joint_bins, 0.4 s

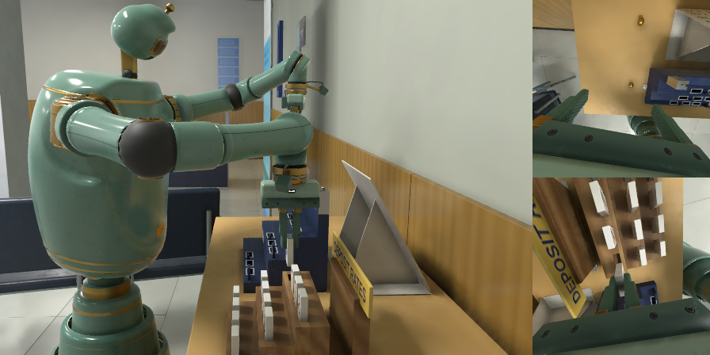R joints 94 48 -86 101 -129 110 -82, 509 -240 155, 1 1 -100, -98 -17 -1, 11. L joints 115 61 -83 98 156 -141 94, 477 351 323, 0 0 -100, 0 -100 0, 110. Torso joints 281. Base. Camera 580 -1152 441, -13 98 -17, 99 13 1

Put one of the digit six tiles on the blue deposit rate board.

126 100 137 154 119 144 172 0 129 128 128 128 129 127 129 255 127 128 128 128
